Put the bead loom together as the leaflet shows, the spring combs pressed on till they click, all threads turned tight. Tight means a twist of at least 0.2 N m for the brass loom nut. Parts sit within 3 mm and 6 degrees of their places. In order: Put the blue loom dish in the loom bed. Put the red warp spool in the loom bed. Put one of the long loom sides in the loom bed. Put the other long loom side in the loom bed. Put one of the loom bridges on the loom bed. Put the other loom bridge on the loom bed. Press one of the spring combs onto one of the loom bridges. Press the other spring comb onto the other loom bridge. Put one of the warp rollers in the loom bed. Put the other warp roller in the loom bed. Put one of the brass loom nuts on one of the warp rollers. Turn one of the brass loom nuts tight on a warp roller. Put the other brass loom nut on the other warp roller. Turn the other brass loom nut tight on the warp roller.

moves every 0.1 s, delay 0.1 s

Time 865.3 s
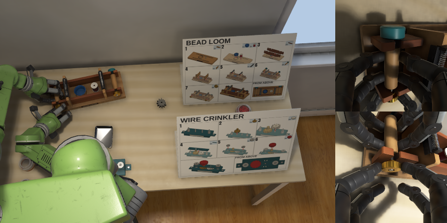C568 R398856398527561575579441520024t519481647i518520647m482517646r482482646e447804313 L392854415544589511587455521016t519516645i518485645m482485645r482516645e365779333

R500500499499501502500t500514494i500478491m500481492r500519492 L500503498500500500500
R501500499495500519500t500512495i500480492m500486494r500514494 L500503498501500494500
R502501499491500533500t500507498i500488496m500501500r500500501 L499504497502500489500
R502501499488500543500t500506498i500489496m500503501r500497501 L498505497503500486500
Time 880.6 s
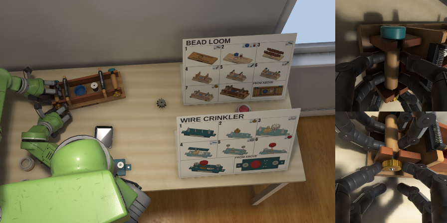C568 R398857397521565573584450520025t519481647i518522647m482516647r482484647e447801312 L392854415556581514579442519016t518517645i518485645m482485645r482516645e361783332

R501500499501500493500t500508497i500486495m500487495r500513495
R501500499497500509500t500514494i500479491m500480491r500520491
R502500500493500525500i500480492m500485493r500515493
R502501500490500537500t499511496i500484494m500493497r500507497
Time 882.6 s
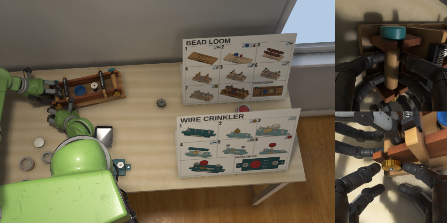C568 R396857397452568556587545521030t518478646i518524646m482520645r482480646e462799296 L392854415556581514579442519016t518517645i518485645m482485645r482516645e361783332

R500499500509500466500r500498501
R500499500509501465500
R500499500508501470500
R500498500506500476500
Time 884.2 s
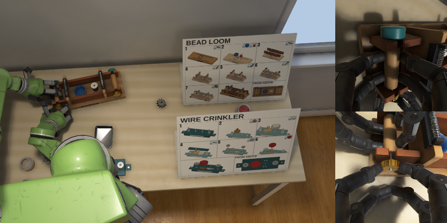C568 R398857397500574567595480523020t518482646i518518646m482505641r482495641e457800307 L392854415556581514579442519016t518517645i518485645m482485645r482516645e361783332

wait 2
R500499499500500501500
R500499499499500505500
R500499499498500510500
R501500499497500514500
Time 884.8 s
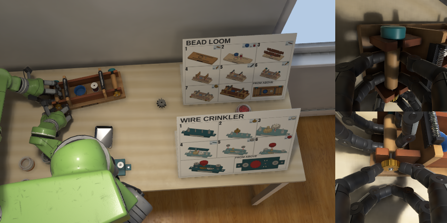C568 R397857397495575566596487523020t518482646i518518646m482505641r482495641e458799305 L392854415556581514579442519016t518517645i518485645m482485645r482516645e361783332

R501500499496500517500
R500500499495500519500
R500500499495500520500
R501500499496500519500
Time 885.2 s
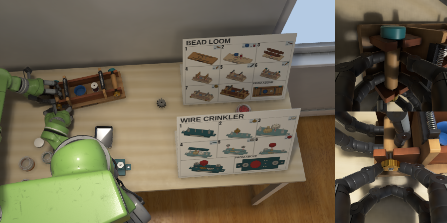C568 R397857397475575561596513523020t518482646i518518646m482505641r482495641e461799300 L392854415556581514579442519016t518517645i518485645m482485645r482516645e361783332

R501500499496500517500
R501500499497500514500
R501500499498500510500
hold
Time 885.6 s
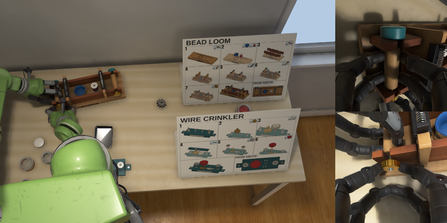C568 R396857397460571558592533522020t518482646i518518646m482505641r482495641e462799297 L392854415556581514579442519016t518517645i518485645m482485645r482516645e361783332

Lt500480491i500527487m500526488
hold
L500503498
R500500499499500503500
R500500499498500508500
R501500499497500513500
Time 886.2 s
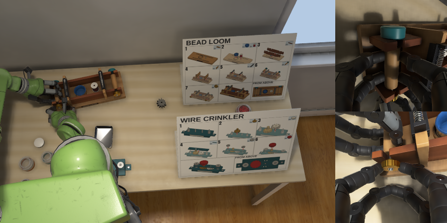C568 R396857397458570557590537522020t518482646i518518646m482505641r482495641e462799296 L392854415556582514579442519016t518517645i518485645m482485645r482516645e361783332

R501500499496500515500
R501500499497500513500
R500500499498500508500
hold
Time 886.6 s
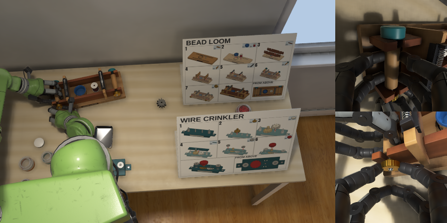C568 R396857397445564554582554520020t518482646i518517646m482505641r482495641e461801294 L392854415556581514579442519016t518517645i518485645m482485645r482516645e361783332

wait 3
Rt500521490i500469485m500479488r500521488
Rt500504499i500494499m500496499r500504499
Rt500499500i500501500m500501500r500499500
Rt500499500i500501500
Rt500499499i500501499m500501499r500499499
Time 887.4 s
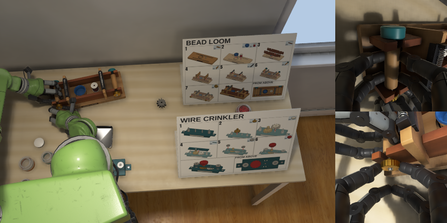C568 R396857397445563554581555519025t518479646i518520646m482507642r482493642e461801294 L392854415556582514579442519016t518517645i518485645m482485645r482516645e361783332

Rt500499500i500502500m500501500r500499500
Rt500498500i500502500m500502500r500498500
hold
Rm500503501r500497501
Ri500501500m500509503r500491503
Rt500501500m500511503r500489503
Rm500510503r500490503
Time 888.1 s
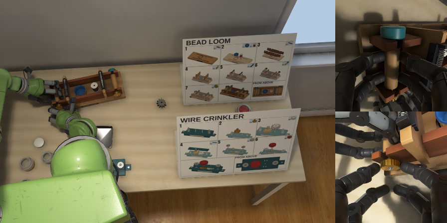C568 R396857397444563554581555519029t518477646i518522646m482514644r482486644e461801294 L392854415556582514579442519016t518517645i518485645m482485645r482516645e361783332

Rt501500500i500501500
Rm500504501r500496501
Rm500502501
R500500499501500496500
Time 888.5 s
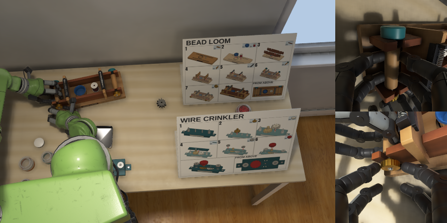C568 R396857397444563554581555519030t519477646i518523646m482522646r482478646e461801294 L392854415556581514579442519016t518517645i518485645m482485645r482516645e361783332

R500500499503500488500
R500500499506500479500
R500500499508500470500
R499498499508500467500
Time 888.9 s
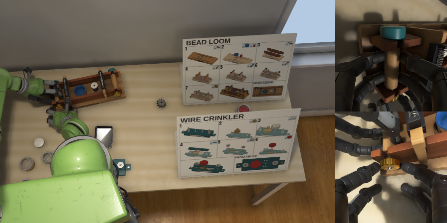C568 R397857397463572558593530523030t519477646i518523646m482523647r482477646e462799297 L392854415556582514579442519016t518517645i518485645m482485645r482516645e361783332

R499497500508500470500
R500498500506501477500
R500498500503501487500
R500499500t500503500i500496500m500495500r500504500
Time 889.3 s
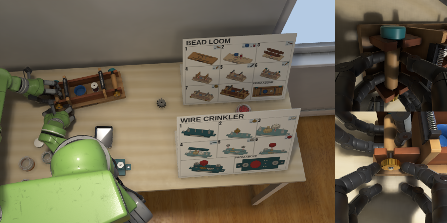C568 R397857397487575565597497523030t519477646i518523646m482523647r482477646e460798303 L392854415556581514579442519016t518517645i518485645m482485645r482516645e361783332

Rt500509500
Rt500504500i500496500m500495499r500504500
Rt500498500i500501500m500495500r500504500
Rr500504500
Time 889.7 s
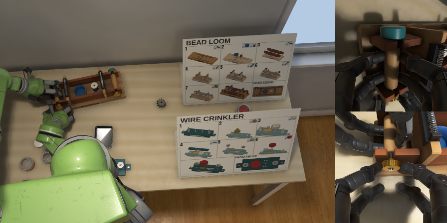C568 R397857397488575565597496523026t519480647i518521647m482517646r482482646e460798303 L392854415556581514579442519016t518517645i518485645m482485645r482516645e361783332

Rt500504499i500495499m500497499r500504499
Rt500519493i500475490m500479489r500521490
Rt500530486i500460478m500464477r500536478
Rt500534480i500454469m500463473r500537473
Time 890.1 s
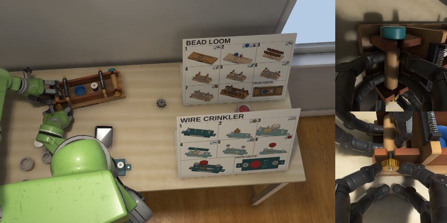C568 R397857397488575564597496523021t519482646i518518646m482505641r482494641e460798303 L392854415556581514579442519016t518517645i518485645m482485645r482516645e361783332

Ri500455470m500469478r500531478
Rt499534480i500454469m500468477r500532477
Rt499533481
hold
R501499499500500502500
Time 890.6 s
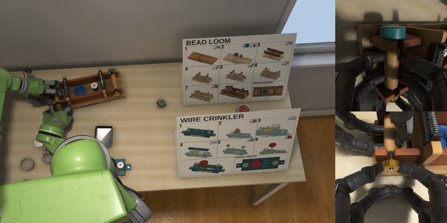C568 R397857397488575564597496523020t518483645i518518646m482504641r482495641e459798304 L392854415556581514579442519016t518517645i518485645m482485645r482516645e361783332

R501499499499500506500
R501500499497500511500
R501500499496500517500
R501500499495500520500
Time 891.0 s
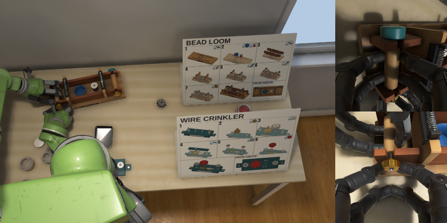C568 R397857397480576562597507523020t518483645i518518646m482504641r482495641e461798301 L392854415556581514579442519016t518517645i518485645m482485645r482516645e361783332

R501500499495500521500
R501500499496500520500
R501500499497500518500
R501500499497500513500
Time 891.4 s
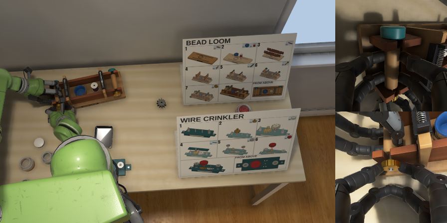C568 R396857397459571558591535522020t518482646i518518645m482504641r482495641e462798296 L392854415556581514579442519016t518517645i518485645m482485645r482516645e361783332

R501500499498500507500
hold
Ri499455471
hold
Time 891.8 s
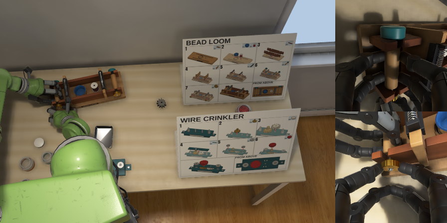C568 R396857397453568556588543521020t518482646i518518645m482504641r482494642e462799295 L392854415556582514579442519016t518517645i518485645m482485645r482516645e361783332

Rt501522490i500470486m500480488r500521488
Rt500504499i500494499m500496499r500504499
Rt500499500i500501500m500501500r500499500
R500500499t500499500i500501500
Rt500499499i500501499m500501499r500499499
Rt500499500i500502500m500501500r500499500
Rt500497499i500504500m500503500r500497500
Ri500503500
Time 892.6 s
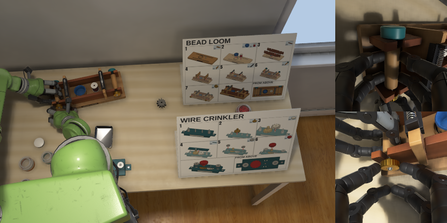C568 R397857397453568556588543521027t518478646i518520645m482507642r482491642e462799295 L392854415556581514579442519016t518517645i518485645m482485645r482516645e361783332

Rt500499500i500501500m500506501r500494501
Ri500500501m500511503r500491503
Ri500501501m500512504r500490504
Rm500509504r500492503
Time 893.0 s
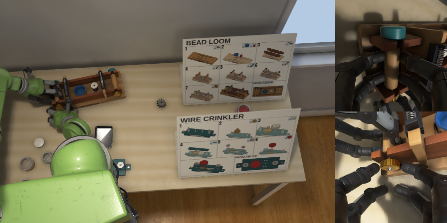C568 R397857397453568556588544521031t518476646i518523646m482515644r482484644e462799295 L392854415556581514579442519016t518517645i518485645m482485645r482516645e361783332

Rm500506502r500495501
hold
Rr500498500
R502496497m500501500 L500502498t500487495i500517493m500516494r500479491
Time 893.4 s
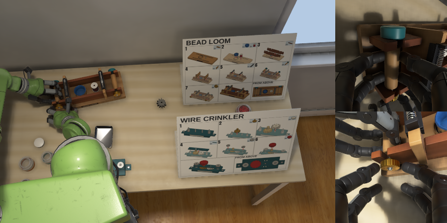C568 R397857397453568556588544521031t518476646i518523646m482523647r482477646e462799295 L392854415556581514579442519016t518517645i518485645m482485645r482516645e361783332

R507488490501500499500t501500500 L500501498t500498499i500503499m500503499r500496499
R513479481502499495500 L500500498t500501500i500499500m500499500r500501500
R517470472506498486500 L500499498t500501500i500499500m500499500r500501500
R515468471510498478500t500496500i500505500m500504500r500495500 Lt500501500i500498500m500498500r500501500
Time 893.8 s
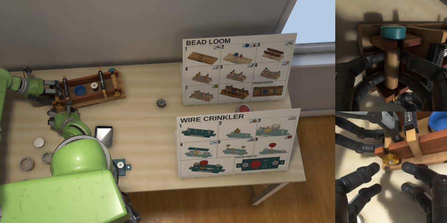C568 R401849390458570558591535523031t519476646i518523646m482524647r482477646e467794288 L392854415556582514579442519020t518519646i518483646m482483646r482519646e361783332

R506472477513498475500 Lt500502500i500498500m500498500r500501500
R497478484513500478500 L498495498t500505500i500494500m500493500r500505500
R491480489511503485500m500502500 L490484497t500505500i500494500
R490482492508504493500 L482471495
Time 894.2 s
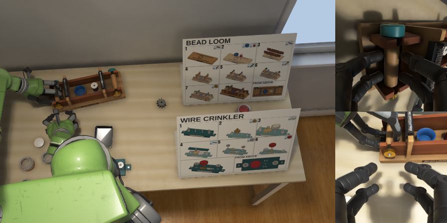C568 R402840383479569569596503527040t519473646i518528647m482527647r482472646e476793291 L391851414556582514579442519029t518523646i518478646m482478646r482523646e361783330

R494489494504503497500 L475460493t500501501i500497501
L474453492499500499500
L477451493r500501500
L482456494t500503500i500497500m500496501r500504501
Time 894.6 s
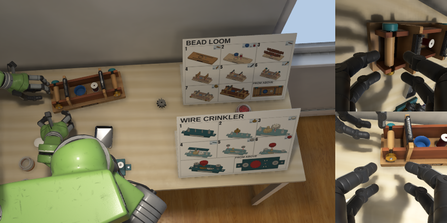C568 R401837382482567572597500524040t519472646i518528647m482528647r482472646e476793294 L381834412556581514579442520034t518525647i518475647m482476646r482524646e357778327

R500500500 L487466495500501501500i500497500
L491477497r500503500
L496488498t500501500m500499500
hold
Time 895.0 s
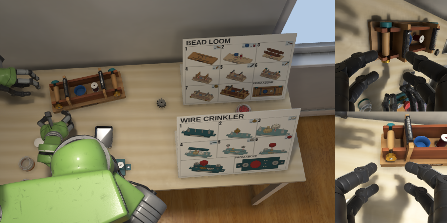C568 R401837382482567572597500524040t519472646i518528647m482528647r482472646e476793294 L377824411556582514580443519039t518528647i518472647m482472647r482528647e355774326

hold
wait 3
R500499498
hold
hold
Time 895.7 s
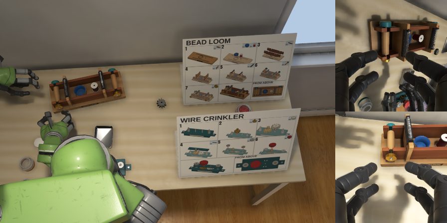C568 R401837382482567572597500524040t519472646i518528647m482528647r482472646e476793294 L377824411556582514580443519039t518528647i518472647m482472647r482528646e355774326

hold
hold
hold
hold
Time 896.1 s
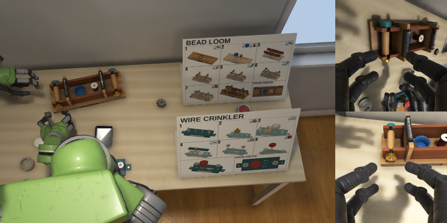C568 R401837382482567572597500524040t519472646i518528647m482528647r482472646e476793294 L377824411556582514580443519039t518528647i518472647m482472647r482528646e355774326

hold
hold
hold
hold
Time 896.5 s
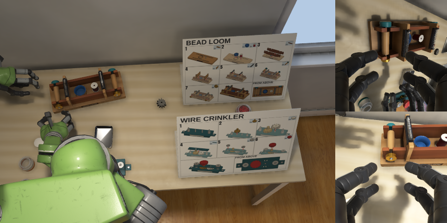C568 R401837382482567572597500524040t519472646i518528647m482528647r482472646e476793294 L377824411556582514580443519039t518528647i518472647m482472647r482528646e355774326

done
